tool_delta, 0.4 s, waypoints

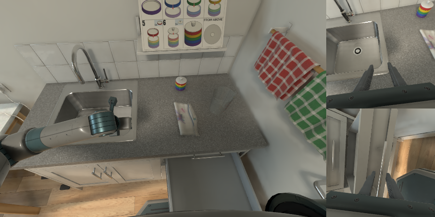R 286 1004 -51, -7 59 81, 5 81 -58, 38. L -196 609 370, -4 87 50, 100 0 9, 50. Base. Head -5 52. Camera 1660, 0 79 61, 100 0 0

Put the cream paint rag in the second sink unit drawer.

R495481456470499500500 L500500499 B500500500
